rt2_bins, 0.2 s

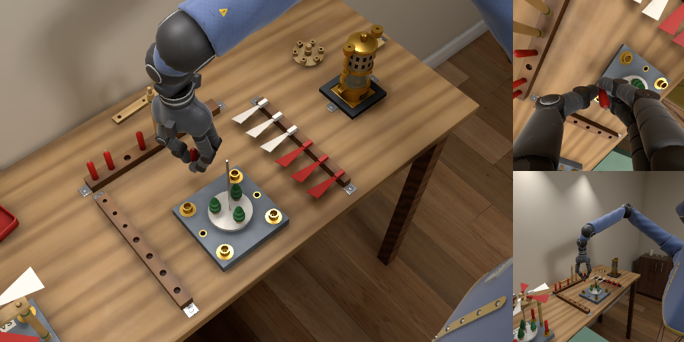R 730 65 978, -4 -2 -100, -94 -33 5, 0, tips 0 -11 176, 15 9 177, -15 11 178. Base. Camera 192 506 1972, 35 -42 -84, -76 -64 0

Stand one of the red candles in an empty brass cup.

0 108 99 122 127 131 137 255 128 128 128 128 128 128 128 128 128 128 128 128
